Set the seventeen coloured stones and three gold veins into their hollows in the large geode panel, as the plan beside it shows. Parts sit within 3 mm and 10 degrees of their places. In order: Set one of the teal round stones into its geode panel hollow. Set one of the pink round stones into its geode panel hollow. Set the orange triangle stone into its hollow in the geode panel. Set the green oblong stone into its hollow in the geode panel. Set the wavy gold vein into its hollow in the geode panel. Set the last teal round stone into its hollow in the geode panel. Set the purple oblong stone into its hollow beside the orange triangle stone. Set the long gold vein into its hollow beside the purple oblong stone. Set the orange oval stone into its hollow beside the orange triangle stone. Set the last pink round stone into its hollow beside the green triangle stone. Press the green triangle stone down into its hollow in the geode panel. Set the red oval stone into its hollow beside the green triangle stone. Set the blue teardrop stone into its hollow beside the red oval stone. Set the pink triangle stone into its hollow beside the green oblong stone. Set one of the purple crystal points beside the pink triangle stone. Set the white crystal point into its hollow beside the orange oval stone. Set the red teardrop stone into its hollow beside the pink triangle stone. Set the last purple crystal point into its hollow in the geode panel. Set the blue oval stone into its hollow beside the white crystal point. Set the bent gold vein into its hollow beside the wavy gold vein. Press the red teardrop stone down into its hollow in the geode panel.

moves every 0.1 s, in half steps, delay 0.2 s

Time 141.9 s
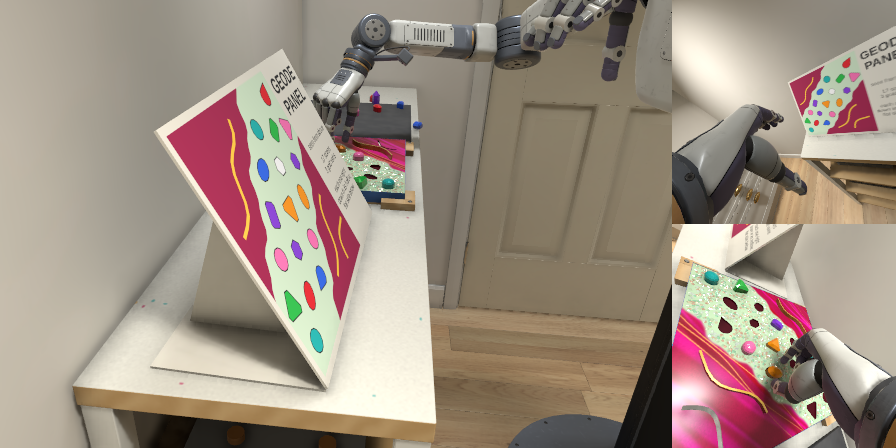C527 R507588522496600500437497422017t515525624i515569626m507544567r490542560l478541554e602545556 L567524395468594487586534537096t515512623i521394624m504394625r487393622l472396602e603457334

R516494611499546499500m500500502
R519500634499556499500r500500502l500500502
R521502647500562500500r500500502e547506500
R521500649500562500500m499500502l501500501
R522500651500562500500r500499501l501499501
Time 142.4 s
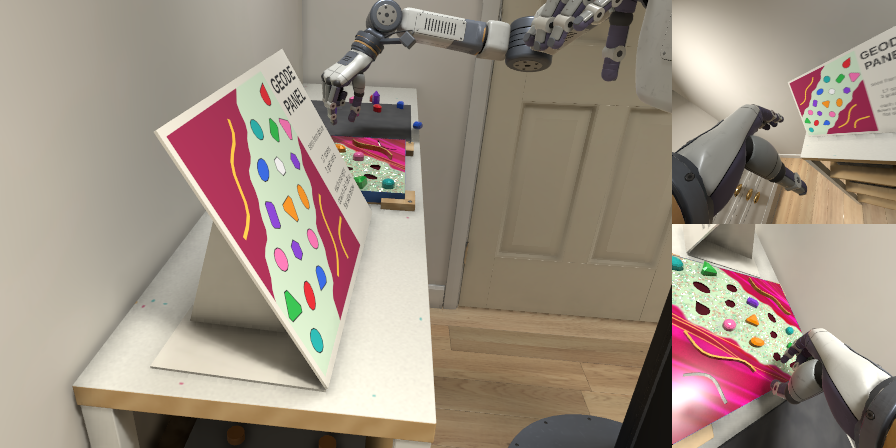C527 R510583543496600500417497445018t515524624i515570626m507543572r490541563l478540558e611547556 L567524395468594487586534537096t515512623i521394624m504394625r487393622l472396602e603457334

R521500649500562500500m500501502r500499501
R521500649500562500500
R519500645500560500500
R516502625500552500500
R513506600500542500500e487484507
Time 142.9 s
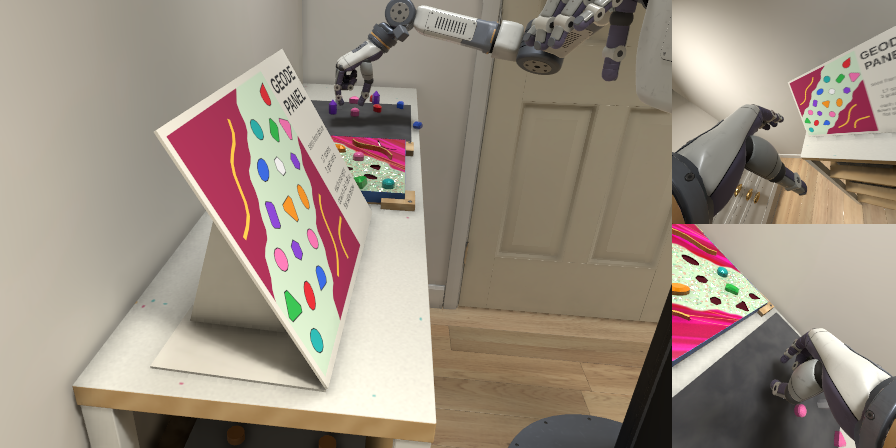C527 R515583580496600500400496495018t515524624i515571626m506544574r490540566l479539559e616547556 L567524395468594487586534537096t515512623i521394624m504394625r487393622l472396602e603457334

R506518561503526500500
R502528530503514500500
R500528508
R500520503
hold
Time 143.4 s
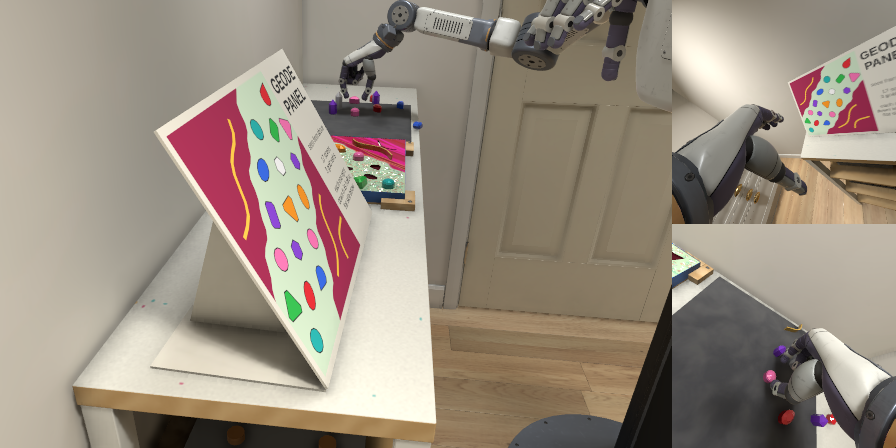C527 R518586602497600500403497526019t515524624i515571626m507544574r490540566l479539559e614545557 L567524395468594487586535537096t515512623i521394624m504394625r487393622l472396602e603457334

hold
R499500499
hold
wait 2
R500502500500494500500
R500506500500490500500
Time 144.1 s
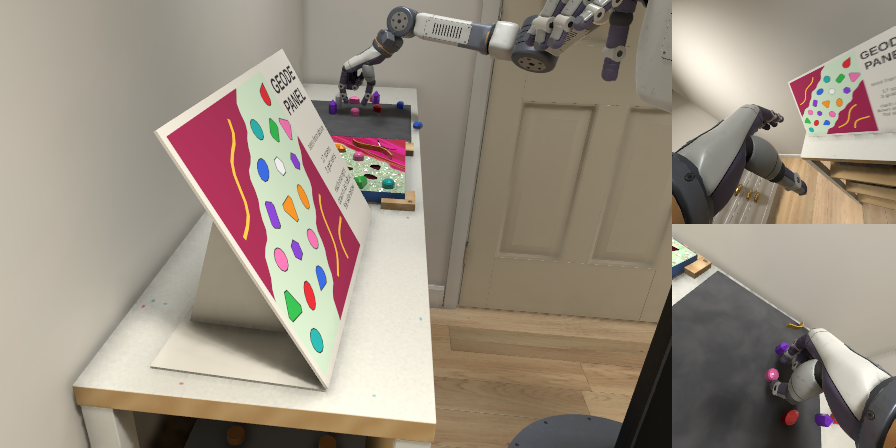C527 R518589602497600501404496526019t515524624i515571626m507544574r490540566l479539559e614546556 L567524395468594487586534537096t515512623i521394624m504394625r487393622l472396602e603457334

R500512503500488500500
R500520503500490500500
R499524501500492500500
R500524500
R500518500
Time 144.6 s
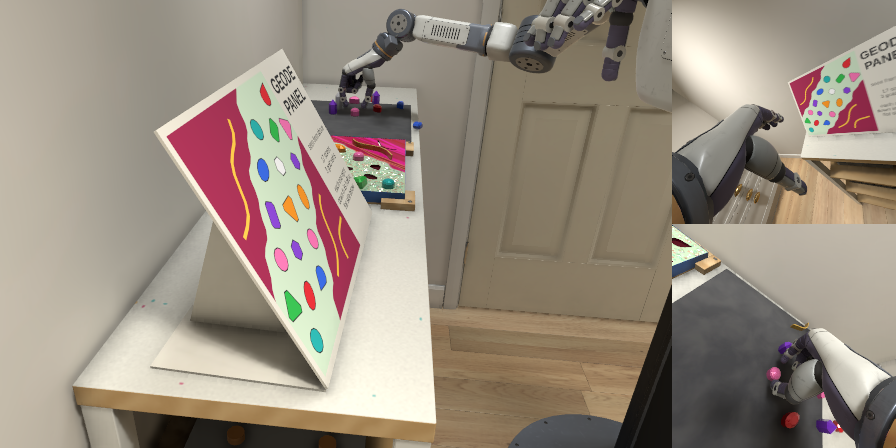C527 R518592602497600501402496518019t515524624i515571626m507544574r490540566l479539559e613546556 L567524395468594487586535537096t515512623i521394624m504394625r487393622l472396602e603457334

R501512499t500505500i500494500
hold
R500500500i500494500
Rt499504500i500493500
Rt499504500i500493500
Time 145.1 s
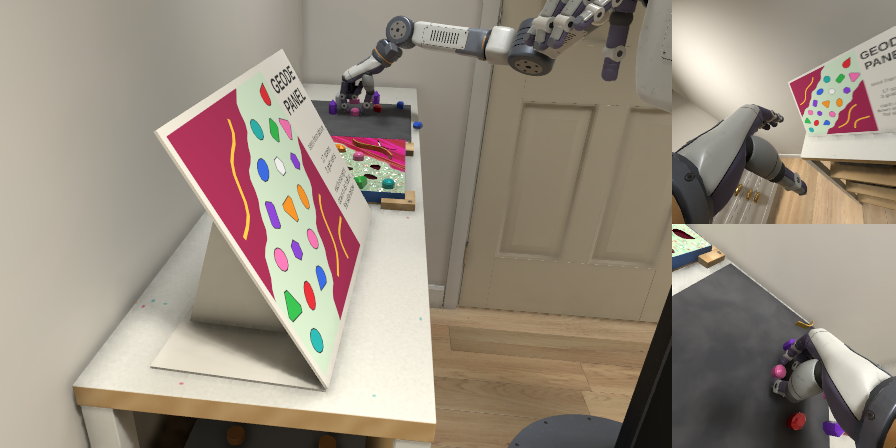C527 R518595602497600501402497517012t515528624i515566626m507544574r490540566l479539559e612547555 L567524395468594487586535537096t515512623i521394624m504394625r487393622l472396602e603457334

Rt500499500i500497499
Rt501504499i501494498m500500499
Rt502509497i502491496m500500497r500500497l500500498
Rt502514496i502490496l501500497
R500492500m500500497r500500497
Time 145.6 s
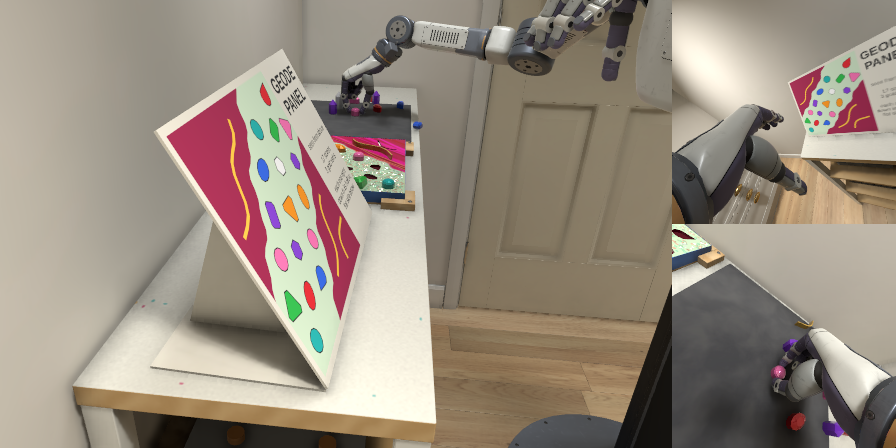C527 R518595602497600501402497517010t515528625i515561626m507544574r490540566l479539559e612547555 L567524395468594487586534537096t515512623i521394624m504394625r487393622l472396602e603457334

R500480500t501512497i501489497m500500497r500500497l501501497
R500460497m500500497r500500497
R501448490m500500497l500500498
R498454468500502500500m500500497r500500497l500500498
R494470439500504500500
